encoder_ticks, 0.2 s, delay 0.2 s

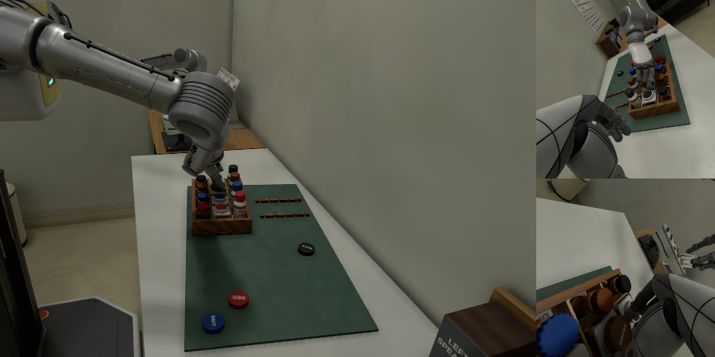R joints 69 39 -109 103 13 -17 26, 558 14 89, 41 6 -91, -16 99 -1, 26, tips 13 19 134, 16 76 135, 7 48 69, -11 47 61. L joints 24 56 -19 111 84 -75 -34, 573 310 212, 0 0 -100, -34 94 0, 60, tips 12 -13 134, 26 -89 136, 7 -89 135, -11 -44 71. Torso joints 818. Base. Camera 310 -1050 636, 33 84 -43, 94 -34 7
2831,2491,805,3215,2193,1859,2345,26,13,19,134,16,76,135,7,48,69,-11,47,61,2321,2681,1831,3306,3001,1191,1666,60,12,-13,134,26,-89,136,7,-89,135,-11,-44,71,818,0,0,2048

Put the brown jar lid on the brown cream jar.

2665,2398,980,3261,2102,1318,2641,11,13,34,132,18,62,132,7,48,69,-11,46,61,2322,2681,1830,3304,3001,1191,1665,60,13,-13,134,26,-89,135,7,-89,135,-11,-44,72,818,0,0,2048
